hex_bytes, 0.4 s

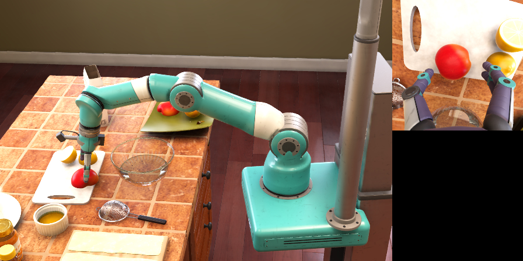R -358 987 1390, -21 98 3, -16 -6 99, 85, tips 0 -50 122, 10 49 123, -10 50 123. Camera 1036, -2 53 85, 100 4 0

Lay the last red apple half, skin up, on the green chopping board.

81B7CE92886E7ED7F74338008308018007D78018007CB801
